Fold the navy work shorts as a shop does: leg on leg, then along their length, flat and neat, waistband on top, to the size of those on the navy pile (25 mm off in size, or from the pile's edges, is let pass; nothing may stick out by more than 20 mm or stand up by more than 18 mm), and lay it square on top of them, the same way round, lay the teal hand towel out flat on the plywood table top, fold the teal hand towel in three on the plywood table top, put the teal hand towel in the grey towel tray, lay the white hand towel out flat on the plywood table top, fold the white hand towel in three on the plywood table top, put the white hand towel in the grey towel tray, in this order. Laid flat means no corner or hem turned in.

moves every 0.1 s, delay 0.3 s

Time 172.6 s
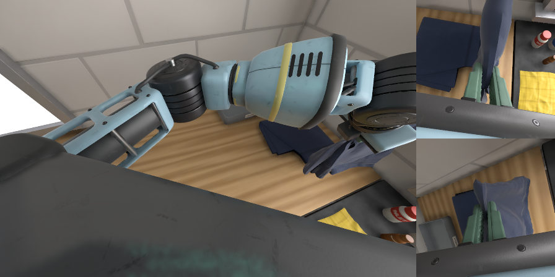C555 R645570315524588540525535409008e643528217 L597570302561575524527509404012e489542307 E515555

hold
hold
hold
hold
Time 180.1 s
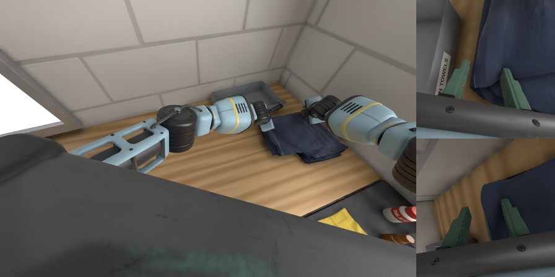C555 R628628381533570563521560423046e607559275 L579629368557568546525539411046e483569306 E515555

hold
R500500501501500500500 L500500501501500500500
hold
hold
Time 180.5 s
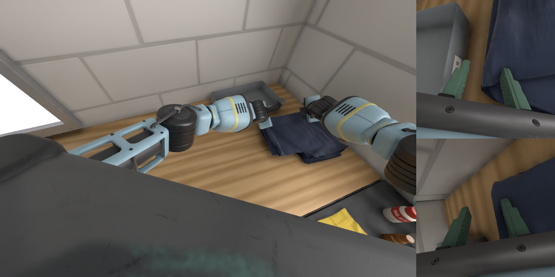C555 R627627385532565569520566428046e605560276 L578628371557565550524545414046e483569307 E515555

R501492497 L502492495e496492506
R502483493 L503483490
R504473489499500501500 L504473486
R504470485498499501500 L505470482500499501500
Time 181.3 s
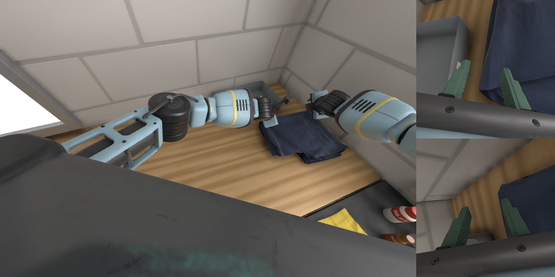C555 R628617381532566569520566428046e615552271 L579617366556565551524546415046e479563311 E515555

R501483484495497502500 L494487497494496504500
R500484484494497502500 L491489497492495505503
R499483484493497502500 L489489496492494505500
R499483483493497502496 L486489495492494504504
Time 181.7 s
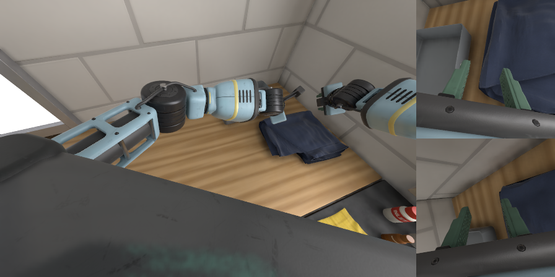C555 R629607375530569566521563425046e622542265 L580609362554567551525545414046e477557313 E515555

R498484483494496502500 L484490494493494504500
R497484483494496502500 L481490494493494505500e491486506
R496485483493497502500 L479491492492494505500
R495486482493497501496 L476490492492494505500
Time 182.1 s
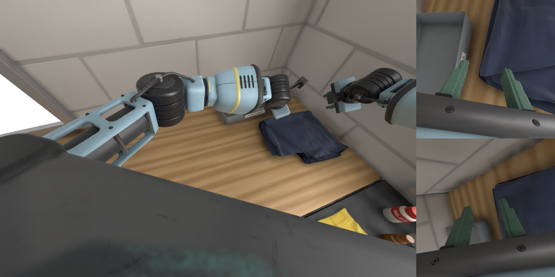C555 R629599367524576560523556420039e626537259 L575603360544577546530536412050e477553314 E515555

R494485482494497501500 L473491492492494504500
R494487482494497502500 L472492491492494504503
R493487482493497502500 L470493489492494505500
R492487481493496502496 L468492489492494505500
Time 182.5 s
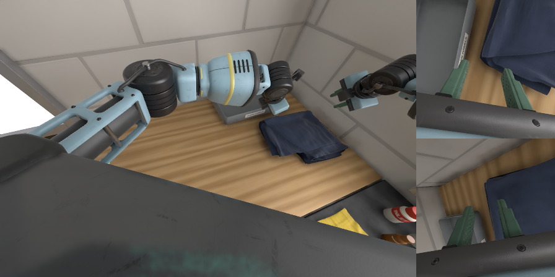C555 R628593360520581555525550417035e629532254 L567599357536583542535530411050e472547317 E515555

R491489481493496502500 L466493489492494504500
R491489481494497502500e503490491 L463494488492494505500e474492506
R490490481494497501500 L461494487492494505500e472491505
R490490480493497501496 L459494487492494505503e470493505
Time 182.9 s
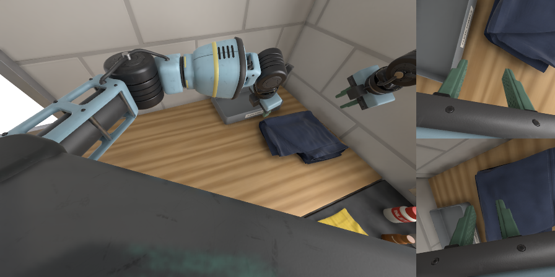C555 R625587352516586548529543414031e632528250 L555595353527590535541522411053e463545320 E515555

R489492479493497502500 L457496486492494505500e468496504
R487492480494497502500 L455497486492494505500e466497503
R487492480494496502500 L453495485492494504500
R486495479493496502496 L451498484492494504500
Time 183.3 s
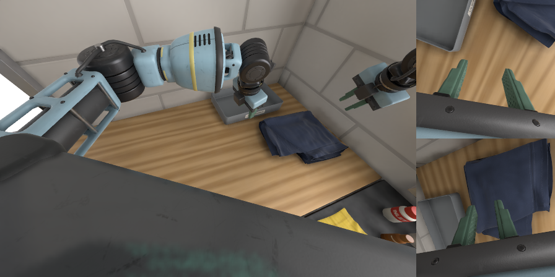C555 R621582343511591539532534412027e633525246 L537592347518595525548514414056e451542323 E515555

R486494480493497501500 L450497485492494505500
R485495480493497501500 L448498485492494505503
R484497479494497502500 L446499484492494505500e457498492
R485498479494497502497 L446500484492494505500e457497490
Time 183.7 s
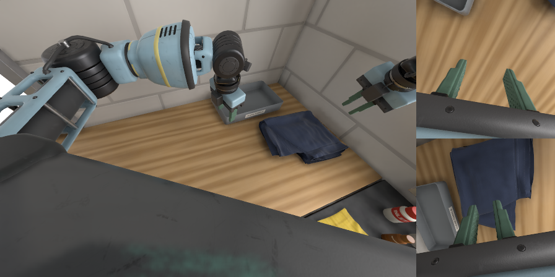C555 R615579334507595531536527411023e634523243 L517591340510598515555507417056e435541324 E515555

R488499484495497501500 L456499487493496504500
R491501489496498501500 L469501491495497503500
R495500495 L485500496
hold
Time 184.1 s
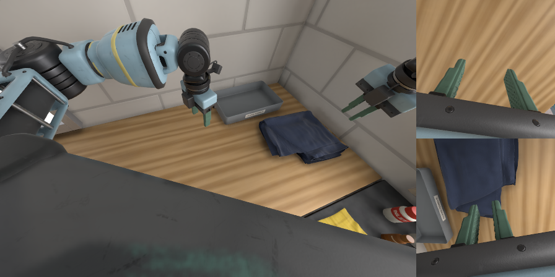C555 R609577326504597524539520410020e635522240 L497590335503600506561503421059e417540321 E515555

R501500500 L500500500499500500500
hold
R500500500
hold
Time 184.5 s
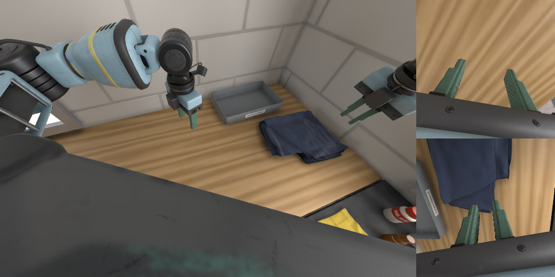C555 R606577322503598520541517410020e635522240 L486590331500600501564500423059e410540318 E515555

R501500499
R502500498 B500500502
R503500497500501500500 B500500504
R504500496 B500500505
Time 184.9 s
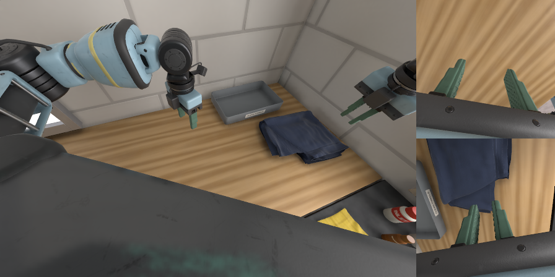C555 R606577322503598519541517410020e635522240 L486590331500600500564500423059e410540318 E515555

R505500495500501500500 B500500506
R506500494500502500500 B500500507
R506500493 B500500508
R507501492500502500500 B500501510
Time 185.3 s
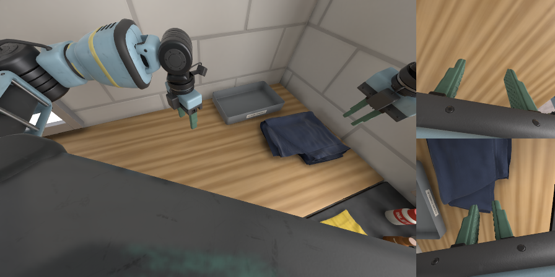C555 R608577320503598519540517410020e636522238 L486590331500600500564500423059e410540318 E515555

R508500491500502500500e504500490 B501501511
R509500490500502500500e504500490 B501500512
R510500489500503500500e504501488 B500500513
R512502487500503500500e504504487 B500501515
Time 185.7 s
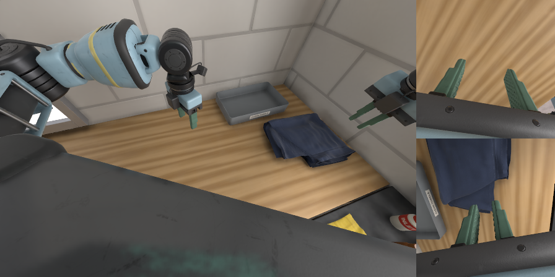C555 R610577318503598519538517409020e637523235 L486590331500600500564500423059e410540318 E515555

R511499486500503500500e505504484 B500501516
R511500486500503500500e505505485 B500500517
R513500485500504500500e505505483 B501500518
R514499483500504500500 B501501519
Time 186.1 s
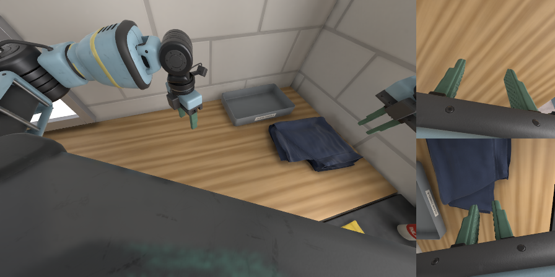C555 R615578313504598519534517408020e640524229 L486590332500600500564500423059e410541319 E515555

R513501482499504500500 B501501519
R512501482499504500500 B500501520
R513500481500504500500 B500500521
R515500479500505500500 B500500522
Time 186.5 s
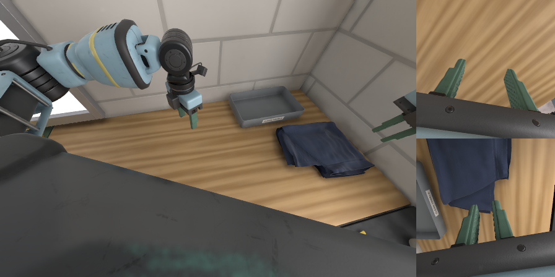C555 R620577307505598519529517406020e641526222 L486590332500600500564500423059e410541319 E515555

R514500479500505500500 B501501522
R514500479500505500500 B501501523
R513500478500505500500 B501501524
R513500477500505500500 B500501524
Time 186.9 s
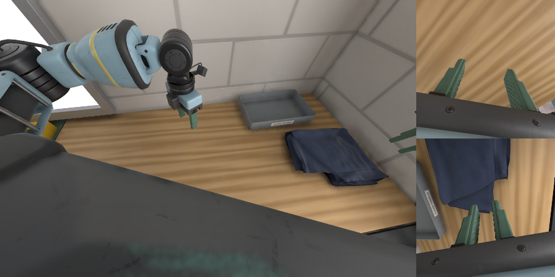C555 R626578298506598518523517404020e644530214 L486590332500600500564500423059e410541319 E515555

R513500476500504500500 B500501524
R513500475500504500500 B500501525
R513500475499505500500 B501501525
R513501475499506500500 B501500525
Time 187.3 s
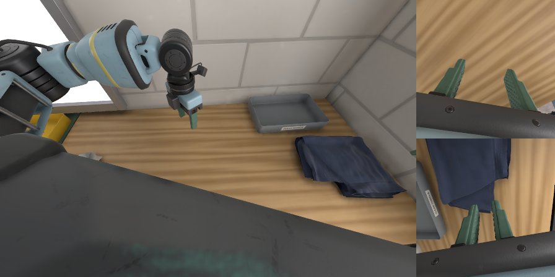C555 R632578289508598518516517403020e644535203 L486590332500600500564500423059e410541318 E515555

R512501475500505500500 B501500525
R511500474500505500500 B500501525
R511500474500505500500 B500501525
R509500474500505500500e493517480 B501501525
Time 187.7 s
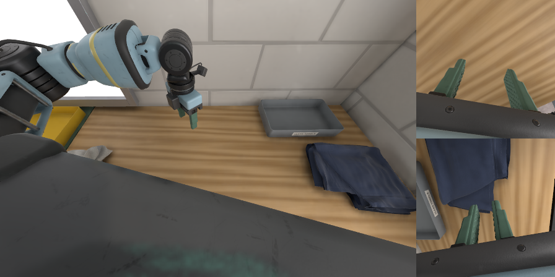C555 R637577278509598517509517402020e644540193 L486590332500600500564500423059e410541318 E515555

R510500474499505500500e493520481 B501501525
R510501475499505500500 B501501524
R509500475500505500500 B500501524
R507501475500505500500 B500501523
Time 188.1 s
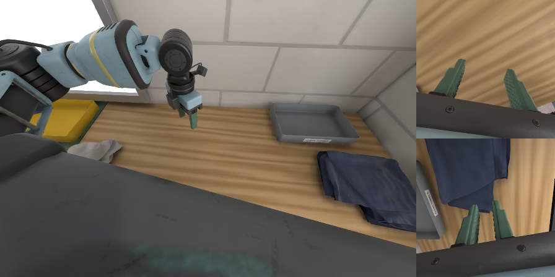C555 R642577265510598517500517401020e641547182 L486590332500600500564500423059e411541319 E515555

R506500475500504500500 B500500523
R507500475500504500500 B501500523
R507501477500505500500 B501501522
R506501478499505500500 B501501521
